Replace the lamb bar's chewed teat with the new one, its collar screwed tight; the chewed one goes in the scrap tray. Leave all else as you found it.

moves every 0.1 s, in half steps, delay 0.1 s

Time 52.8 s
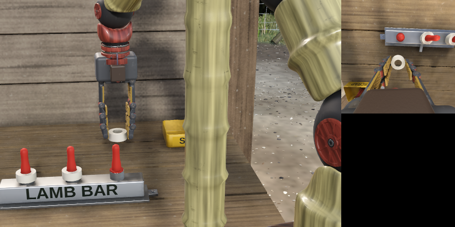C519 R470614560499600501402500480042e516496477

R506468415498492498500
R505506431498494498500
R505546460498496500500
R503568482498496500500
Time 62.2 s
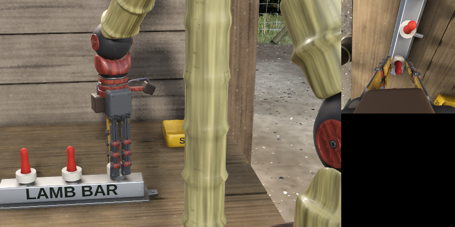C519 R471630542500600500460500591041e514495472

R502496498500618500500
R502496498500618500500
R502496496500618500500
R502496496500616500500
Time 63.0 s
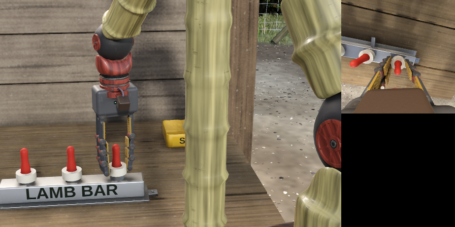C519 R471630542500600500597500525041e514495472

R500496496500616500500
R500496496500616500500
R500496496500618500500
R500496496500618500500
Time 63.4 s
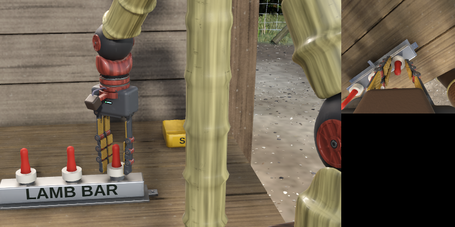C519 R471630542500600500589501455041e514495471

R500496496498618500500
R500496498498618500500
R500496498500618500500
R500496498500616500500
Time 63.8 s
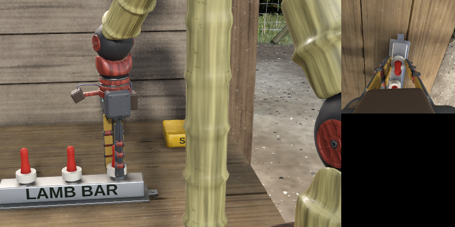C519 R471630542500600500527500404041e514495471

R498496498500616500500
R500496498500610502500
R500496498500572502500
R500496498500530502500
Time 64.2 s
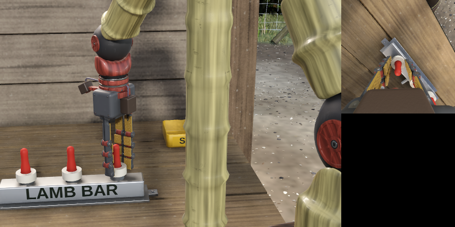C519 R471630542500600500441500419041e514495472

hold
hold
R500496498500498500510
R500496498500498500509
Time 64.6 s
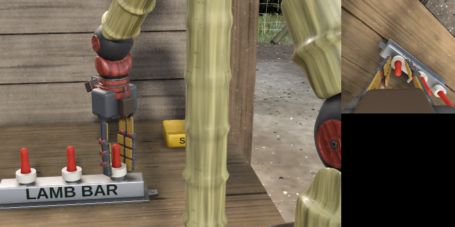C519 R471630542500600500431500428041e514495472

hold
R500496498500494502500
R500496498500478502500
R502496498500458500500
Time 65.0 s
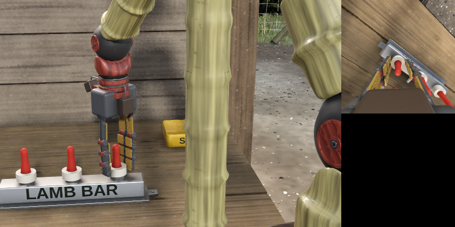C519 R471630542500600500431500427044e514495472

R504496498500428500500
R504496498500402500500
R504496498500390500500
R502496498500388500500
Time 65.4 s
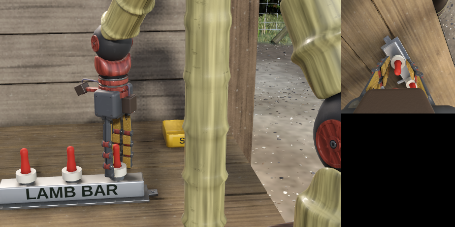C519 R471630542500600500472500404051e514495472

R502496498500386500500
R502496498500386500500
R502496498500386500500
R502496498500388500500
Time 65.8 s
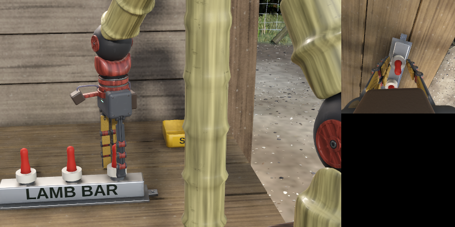C519 R471630542500600500549500413051e514495472

R502496498500388500500
R502496498500386500500
R502496498500386500500
R502496498500386500500
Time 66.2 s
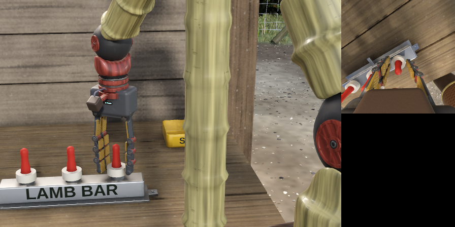C519 R471630542500600500596500473051e514495472

R502496498500388500500
R502496498500388500500
R502496498500386500500
R504496498500386500500
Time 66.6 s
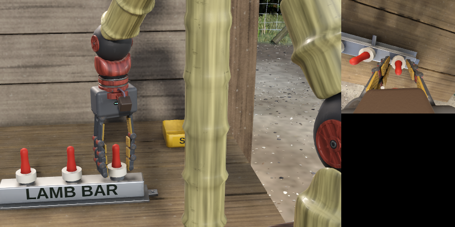C519 R471630542500600500587500550051e514495472

R504496498500386500500
R502496498500388500500
R502496498500388500500
R502496498500386500500
